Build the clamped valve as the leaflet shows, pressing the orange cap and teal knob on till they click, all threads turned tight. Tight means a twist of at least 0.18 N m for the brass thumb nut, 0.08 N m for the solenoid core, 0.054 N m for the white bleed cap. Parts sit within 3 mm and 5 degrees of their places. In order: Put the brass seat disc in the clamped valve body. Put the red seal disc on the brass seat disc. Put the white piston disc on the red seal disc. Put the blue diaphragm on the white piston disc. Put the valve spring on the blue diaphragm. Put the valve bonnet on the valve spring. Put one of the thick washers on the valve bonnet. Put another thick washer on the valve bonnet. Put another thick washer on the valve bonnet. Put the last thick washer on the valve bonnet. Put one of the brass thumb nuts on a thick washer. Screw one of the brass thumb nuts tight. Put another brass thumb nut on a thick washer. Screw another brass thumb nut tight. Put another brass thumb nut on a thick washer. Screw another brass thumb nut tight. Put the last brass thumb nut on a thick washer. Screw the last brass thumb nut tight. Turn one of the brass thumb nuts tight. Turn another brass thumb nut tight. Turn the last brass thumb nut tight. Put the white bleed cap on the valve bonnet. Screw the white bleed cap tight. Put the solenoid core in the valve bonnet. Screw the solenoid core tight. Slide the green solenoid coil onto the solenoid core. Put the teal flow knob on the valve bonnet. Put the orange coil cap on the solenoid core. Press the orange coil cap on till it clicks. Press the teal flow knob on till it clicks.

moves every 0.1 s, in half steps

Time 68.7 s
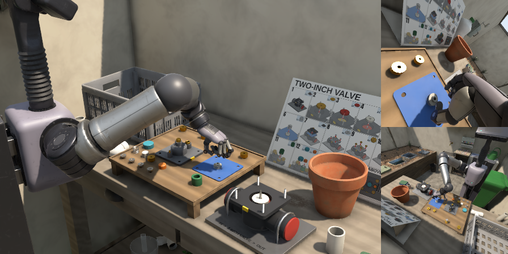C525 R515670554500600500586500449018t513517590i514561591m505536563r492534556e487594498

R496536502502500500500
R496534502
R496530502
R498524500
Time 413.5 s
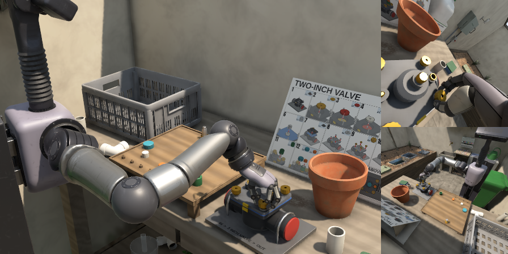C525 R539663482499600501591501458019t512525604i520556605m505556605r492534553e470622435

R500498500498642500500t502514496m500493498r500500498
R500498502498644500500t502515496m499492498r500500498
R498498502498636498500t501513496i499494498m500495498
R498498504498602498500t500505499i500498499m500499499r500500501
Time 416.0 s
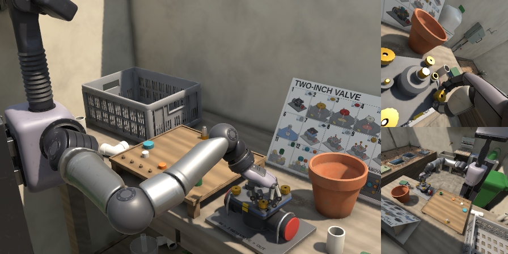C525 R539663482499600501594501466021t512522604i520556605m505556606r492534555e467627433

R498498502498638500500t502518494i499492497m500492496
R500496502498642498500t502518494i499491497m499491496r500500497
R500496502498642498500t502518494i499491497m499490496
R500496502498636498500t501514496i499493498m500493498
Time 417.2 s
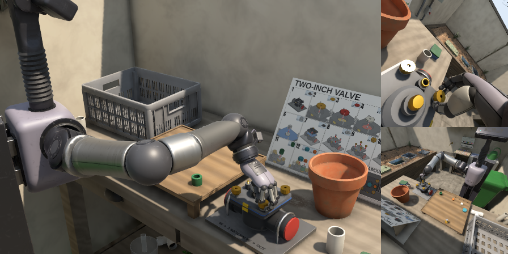C525 R539663482499600501567501426025t513521604i520558605m506558605r492534553e474612441

R498498504498358498500e427656421
R500498504498366496500t499504500i500497500m499496500r500500502
R500496500498402496500m499497500
R498498496498452496500i500497501m499500500r500500502
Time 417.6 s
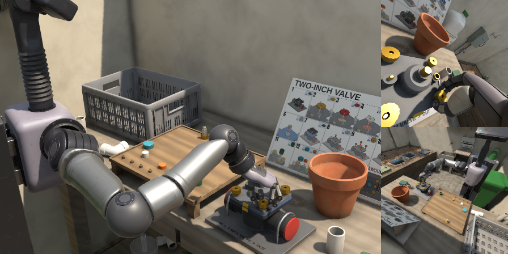C525 R539663482499600501599501487021t513523604i520556605m505557606r492534554e464633431

R498498500498518498500i499500500m500498499
R498500502500574500500t501509498i499497499m500495498r500500499
R500500502500612502500t501511497i499496498m500494498r500500497
R500498502500632500500t502512497i499494499m500493498
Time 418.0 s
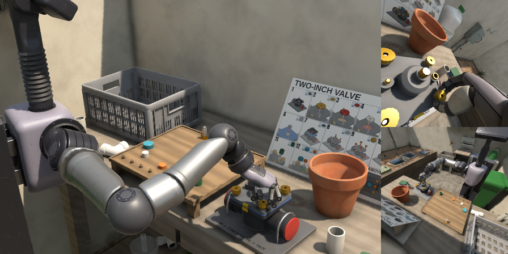C525 R539663482499600501594501466019t512524604i520556605m505556605r492534554e467627433

R500498502498638500500i499494499
R500498502498642500500t502513496r500500498
R500498502498642500500t501512496r500500498
R500498502498636498500t501510497i499496498m500496498
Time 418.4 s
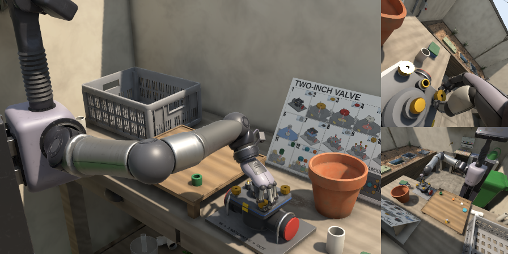C525 R539663482499600501546501411019t513524604i520555605m505555605r492534551e478608447

R498498504498602498500t500504499i500499499m500499499r500500501
R498498504498556498500t500499500i500501500m500501500e521478547
R498496502500486498500t501498500i500503500m500502500
R496498500500424500500t501497500i500503500m500503500
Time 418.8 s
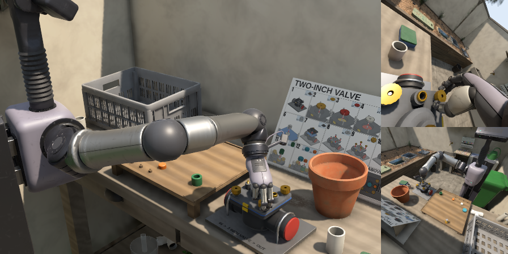C525 R539663482500600500508500400022t512522604i520557605m505557605r492534552e482604456

R496498500500382500500i500503500
R496498500500364500500
R496498504500358498500
R498498506500358498500
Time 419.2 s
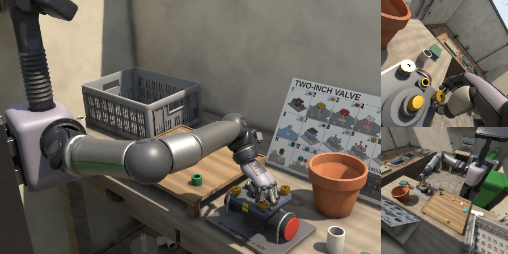C525 R539663482499600501567501426027t513520604i520560605m505559605r492534552e474611441

R498498506500358496500e427664421
R500498504498364496500t499504500i500497500m500497500r500500503
R500498498496402496500m500496500e448594467
R498496494496452496500t500504500i500496500m500501500r500500503
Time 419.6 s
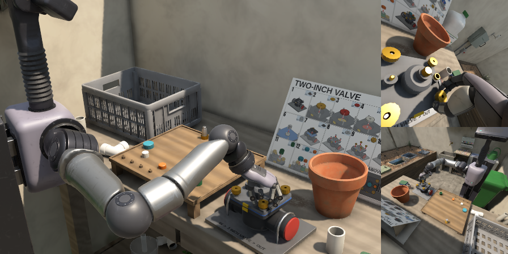C525 R539663483499600501599501488023t513522604i520558605m505558605r492534554e464633431

R498498500498520498500t500499500i500496500m500502500
R498498502500574500500i500499500
R500500504500612502500t500506498i499498499m500496499r500500499
R500498502500630500500t501512497i499496499m500493498r500500497
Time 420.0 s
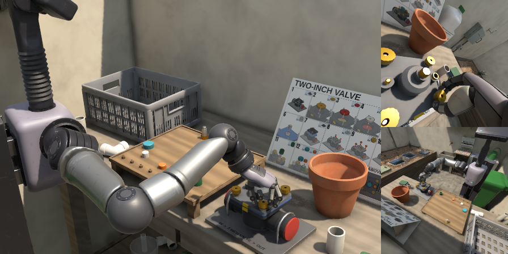C525 R539663482499600501594501466022t513522604i520556605m505559605r492534555e467627433

R500498502498638500500t501513497i499495499m500493498
R500498500498642498500t502513497i499494499m500493499e574400599
R500498500498644498500t501512497m500494499r500500498
R500498502498638498500t501509498i499496499m500496499
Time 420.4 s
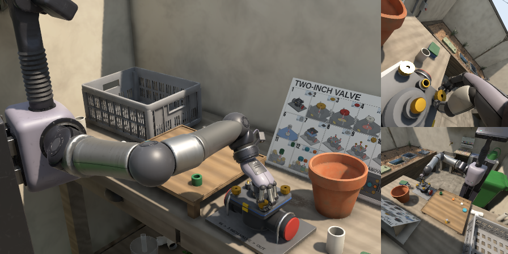C525 R539663482500600501547501411019t513524604i520555605m505556605r492534552e478610446

R498498502500602500500t500504499i500499500m500499499r500500499e541462579
R498498502500556500500t500500499i500502500m500502500r500500501
R498498502500484500500t500498500i500503500m500503500e490482495
R496498500500424498500
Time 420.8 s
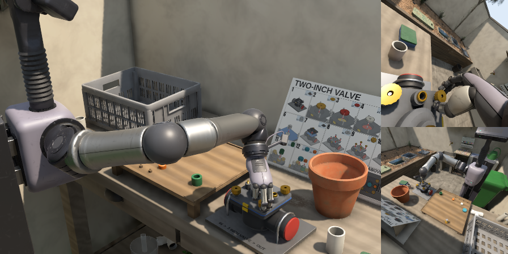C525 R539663482500600500508500400022t512522604i520557605m505558605r492534552e483605456

R496496500500382498500
R496498500500364498500m500500499
R496498502498358498500
R498500506498358498500m500499500
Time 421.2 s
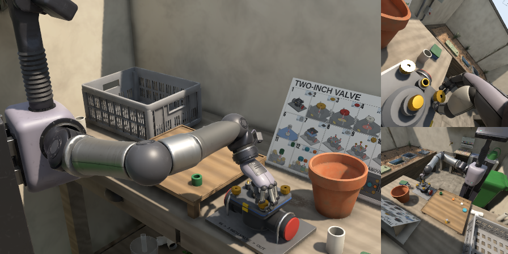C525 R539663482500600501567501426025t512520604i520558605m505559604r492534553e474612441

R498498506498358498500t500502499e428654424
R498498504498364496500
R498496498498400496500t500499500r500500501
hold
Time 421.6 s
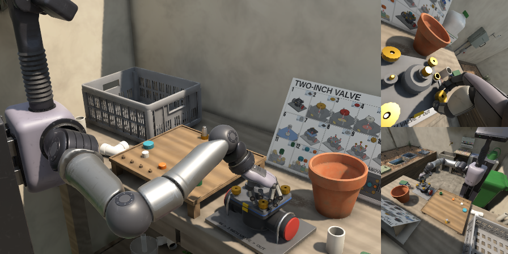C525 R539663482500600501599501488024t513522604i520558605m505558605r492534553e464633431

hold
Rm500501500r500500501
R500500502t500499500i500501500r500500501
Rr500500502
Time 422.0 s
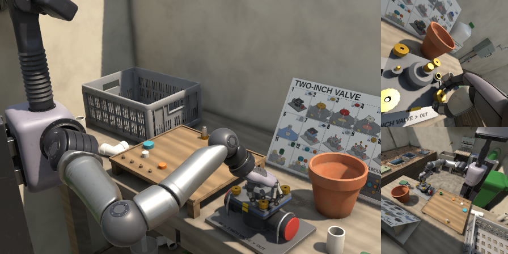C525 R539663482500600501600500498026t512520604i520559605m505559605r492534554e462636431

Rt500503500i500497500m500496500
R500498502500502500500i500496500
R500498502500510500500t500504500i500496500m500496500
R498500502500544500500t501500500i500501500m499500500
R498500502500582502500t501507498i499498499m500497499r500500499
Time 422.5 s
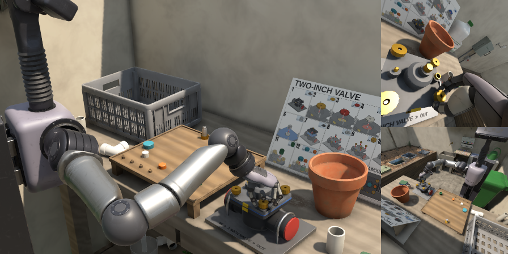C525 R539663482500600501600500492022t512522604i520557605m505556605r492534555e463635431

R498500504500614502500t502515496i499494498m500494498r500500497
R500498504500630500500t502518494i499490497m500491496
R500498502498638498500
R500496502498642498500t502517495m499490497r500500498e572392599
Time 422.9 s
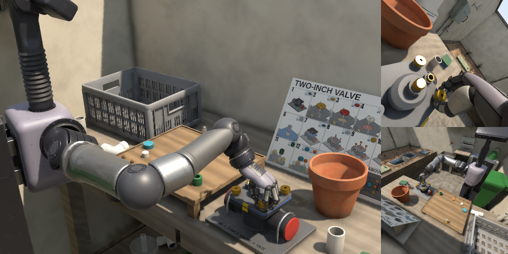C525 R539663482499600501576501435018t512524604i520556605m505555604r492534553e472617438

R500496502498644498500m499491497r500500498
R500498504498636500500t501513496i499494499m500494498
R500498504498602500500t501505499i500498500m501498499r500500501
R500498504500556498500t501500500i500501500m501501500e521474547
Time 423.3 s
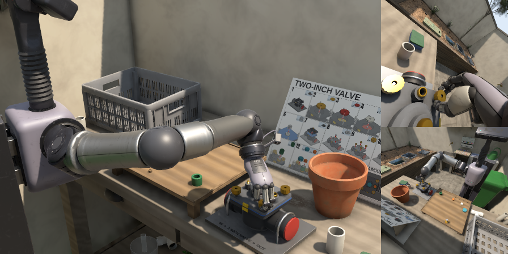C525 R539663482500600500521501402018t512524604i520555605m505555605r492534551e482606454

R498498502500486498500t501498500i500503500m500502500
R498496500500424498500
R496498500500382500500
R496498500500364500500i500500499
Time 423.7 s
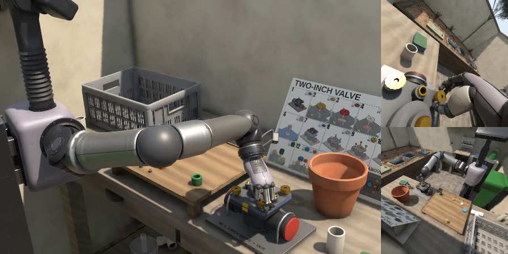C525 R539663482500600501535501406024t513521604i520558605m505557605r492534552e479605450

R496498502500358498500i500499500m500501500
R498498506500358498500
R498498506498358496500t499501499e427654421
R498498504498364496500t500503500i500498500m500496500r500500503
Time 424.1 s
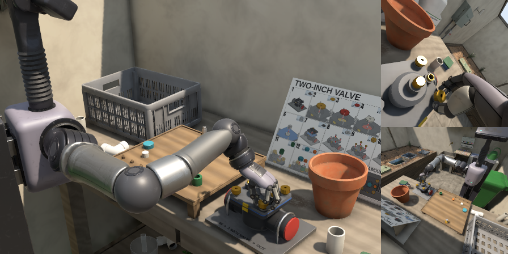C525 R539663483499600502590502456024t513521604i520557605m505558605r492534552e469623434

R498498498496402496500i499496500m500500501
R498496496498452496500
R498498500498518498500t500501500i499500500m500498499
R498500502500574500500t500507498i499497499m500495498r500500499
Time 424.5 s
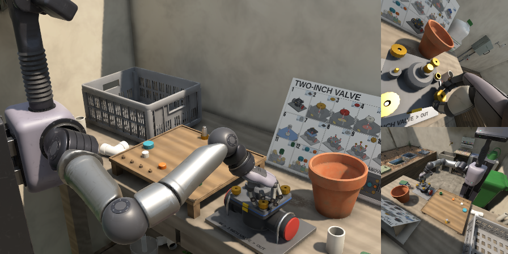C525 R539663482500600501600500492022t513522604i520556605m505558606r492534555e463634431

R500500502500612502500r500500497
R500498502500632500500t501509498i500495499m500495499
R500498500498640500500t501510497i499494498m500494498
R500498500498642500500t502511497r500500498
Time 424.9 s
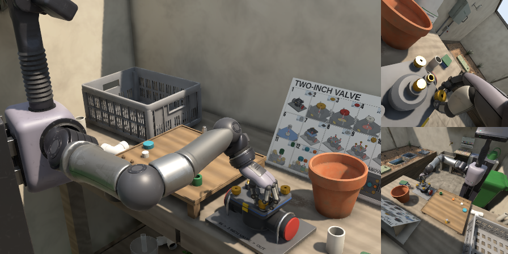C525 R539663482499600501576501435019t512524604i520555605m506556605r492534552e473617438

R500498502498644500500t502512497i499494499m499493498r500500498
R498498502498636498500t502509498i499496499m499495499
R498496504498602498500t501503500i500499500m500499500r500500501
Rt502499500i500501500m501502500
